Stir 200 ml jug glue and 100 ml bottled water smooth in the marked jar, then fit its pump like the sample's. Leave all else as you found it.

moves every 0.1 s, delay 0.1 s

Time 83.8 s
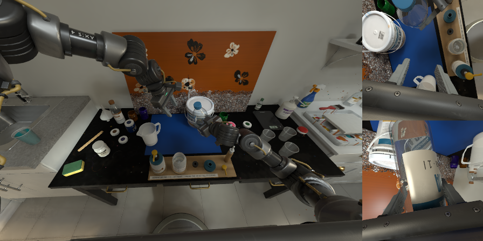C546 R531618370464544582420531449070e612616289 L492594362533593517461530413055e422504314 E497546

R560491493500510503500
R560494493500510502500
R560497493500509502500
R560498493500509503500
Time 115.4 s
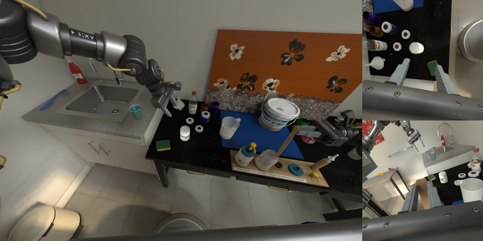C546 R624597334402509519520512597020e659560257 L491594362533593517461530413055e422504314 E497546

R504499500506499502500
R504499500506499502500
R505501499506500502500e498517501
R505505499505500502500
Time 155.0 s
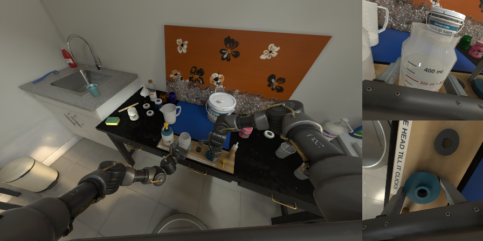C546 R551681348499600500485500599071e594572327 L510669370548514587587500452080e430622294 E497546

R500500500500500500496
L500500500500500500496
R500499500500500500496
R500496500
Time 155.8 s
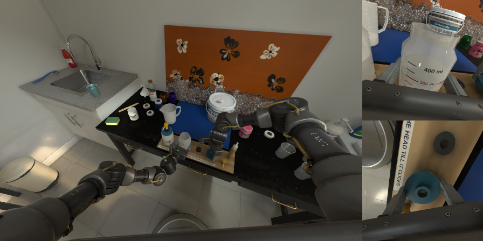C546 R551675348499600500485500599070e595569328 L510669370548514587587500452079e430622294 E497546

R500481500e502484502
R500490500
hold
hold
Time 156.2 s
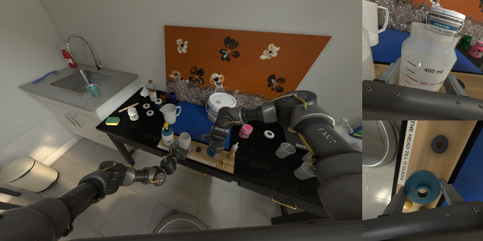C546 R551668348499600500485500599070e597563328 L510670370548514587587500452079e431622294 E497546

R499498501500499500500
R494490504500496500500
R487480508500492500500
R479468513500487500500
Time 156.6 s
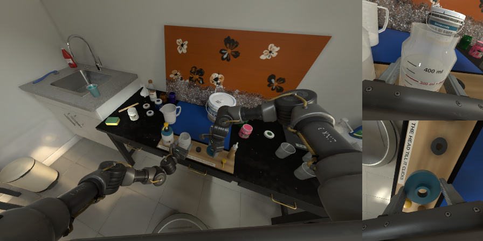C546 R549666349499600500481500598070e596562329 L510670370548514587587500452079e430622294 E497546

R473460517500484500500
R470456519500482500500
R468458520500481500500
R465463522500481500500
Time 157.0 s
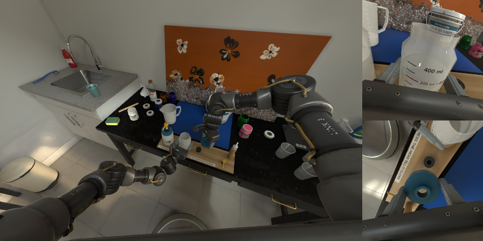C546 R539650355499600500460500592070e588552332 L510670370548514587587500451079e431622294 E497546

R462470525500481500500
R458480527500481500500
R456490528500481500500
R462497524500485500500
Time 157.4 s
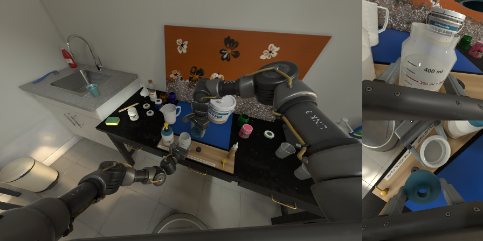C546 R523639366499600499437500578070e572543334 L510670370548514587587500452079e431622294 E497546

R471499519501489500500
R485500510
R495500503501498500500
R501500500
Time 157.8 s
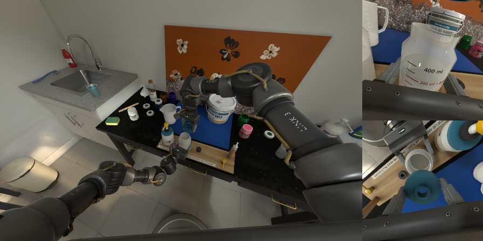C546 R513639372499600499427500569070e555544333 L511670370548514587587500451079e431622294 E497546

hold
hold
hold
R496505495500497500500
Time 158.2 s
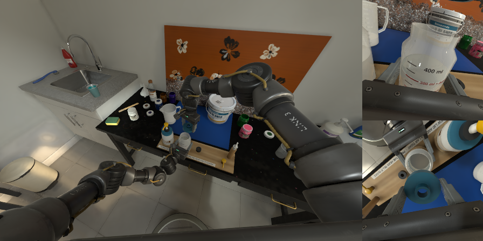C546 R513639372499600500427500568070e555544333 L510670370548514587587500452079e431622294 E497546

R492511489500494500500
R487517484500491500500
R486519484500490500500
R490518488500493500500
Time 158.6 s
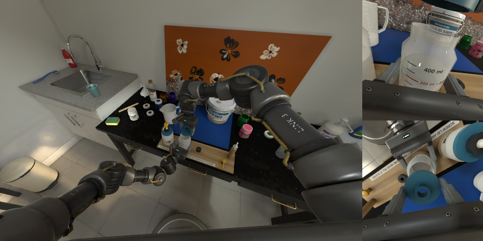C546 R509644368499600499421500562070e554546333 L510670370548514587587500452079e431622294 E497546

R496515494
R499512498
R500508500
R500504501
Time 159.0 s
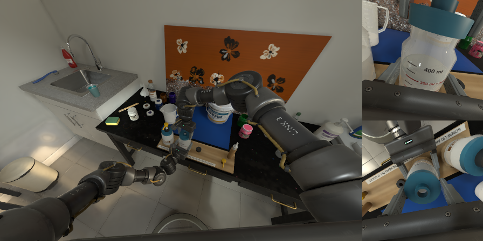C546 R508650365499600499419500558070e552550333 L510670370548514587587500452079e430622294 E497546

hold
hold
hold
R501502500500500500492
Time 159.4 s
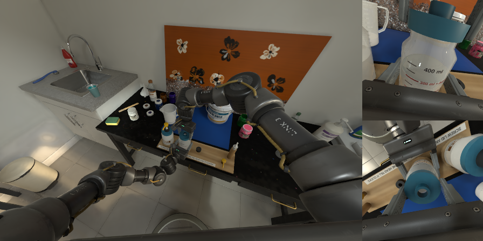C546 R508650366499600500419500558070e551551333 L510670370548514587587500452079e431622294 E497546

R500505500500504500500
R500505499500524500500
R500502500500546500500
R500501500500560501500
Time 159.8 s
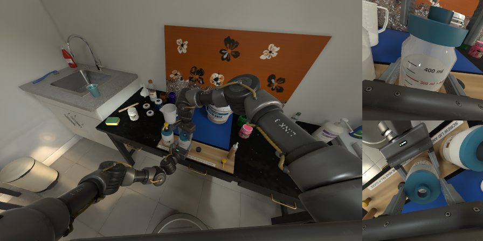C546 R508652365499600500432500574070e551552333 L510670370548514586587500451079e431622294 E497546

R500501500500562500500
R500501500500563500500
R500501500500563500500e503512500
R500501500500563500500e501507500
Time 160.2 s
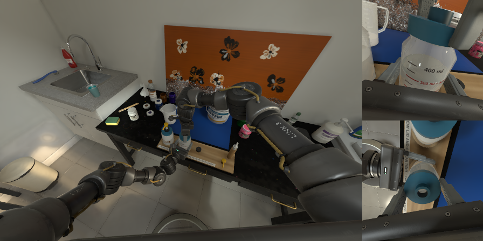C546 R508652365499600500512500599070e554558333 L510670370548514587587500451079e431622294 E497546

R500501500500563500500e500502500
R500501500500563500500e499500500
R500501500500563500500e498497500
R500501500500563500500
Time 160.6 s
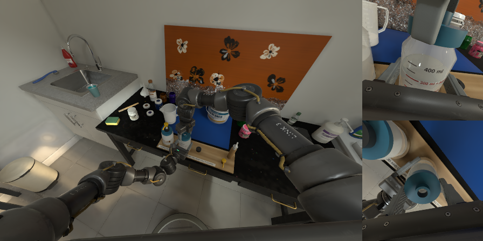C546 R508652365500600501584500554070e554559333 L510669370548514587587500451079e430622294 E497546

R500501500500562500500e498501500
R500501500500562500500e496500501
R500501500500563500500e495496501
R500501501500563500500
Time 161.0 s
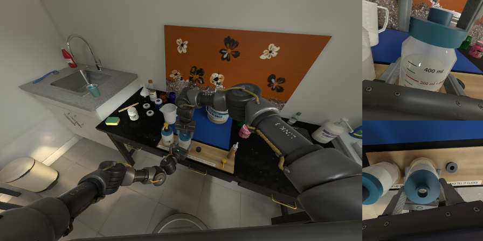C546 R508652365500600501596500471070e554559333 L510669370548514587587500451079e430621294 E497546

R500501501500563500500e496500500
R500501500500563500500e496500501
R500501500500563500500e498498500
R500501500500562500500e499501500
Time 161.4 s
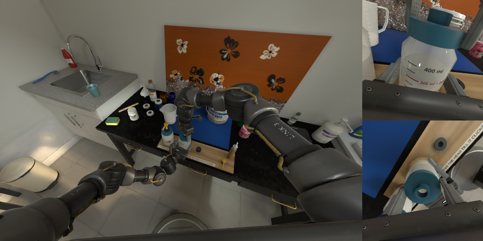C546 R508652365501600500539500408070e552559333 L510669371548514587587500452079e431621294 E497546

R500501500500562500500e497501501
R500501500500563500500e499502500
R500501500500563500500e498501501
R500501500500563500500e500502500
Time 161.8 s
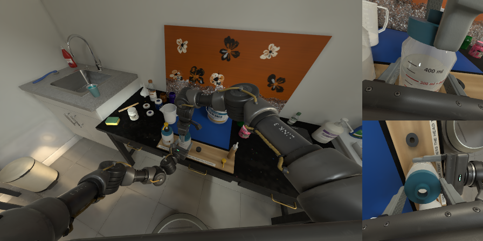C546 R508652365501600500455500411070e552559333 L510669370548514587587500451079e430621294 E497546

R500501500500562500500e501502500
R500501500500562500500
R500501500500559500515
R500501500500538500500
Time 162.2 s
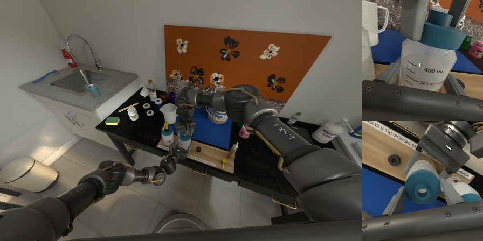C546 R508652365500600499403500477070e553560333 L510669370548514587587500451079e430621294 E497546

R500501500500516500500
hold
hold
hold
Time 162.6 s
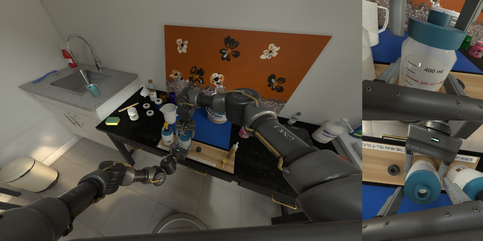C546 R508652365500600499400500501085e553563332 L510669370548514587587500452079e430621294 E497546

R500500500500477501500e499491502
R500500500500455500500
R500499500500442500500
R500500499500441500500
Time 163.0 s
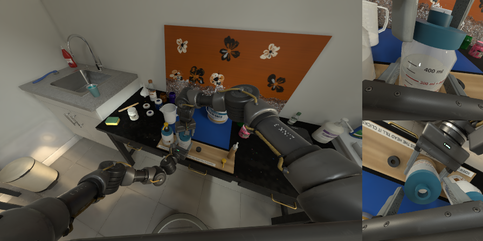C546 R508652365500600499407500462085e553560333 L510669370548514587587500452079e430621294 E497546

R500499500500441500500
R500500500500441500500e493483500
R500499500500442500500
R500500500500442500500
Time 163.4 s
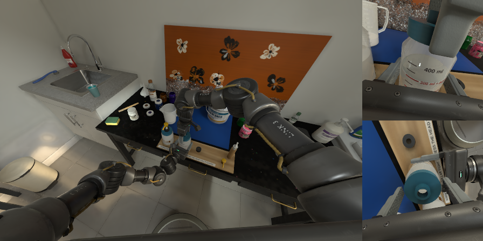C546 R507653365501600499465500406085e551555333 L510669370548514587587500452079e430622294 E497546

R501500500500441500500
R500500500500442500500e497494500
R500499500500441500500e500498500
R500500499500441500500e502501501
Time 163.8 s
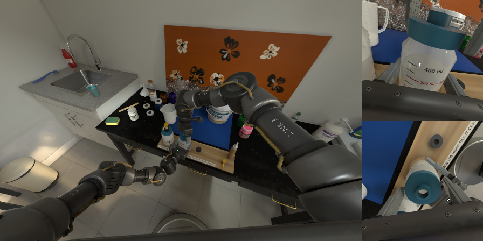C546 R508653365501600500544499410085e549550333 L510669370548514587587500452079e431622294 E497546

R501500500500442500500e502500500
R500500500500442500500e501499500
R500500500500441500500e502499500 Le500499502
R500500499500441500500e502500502
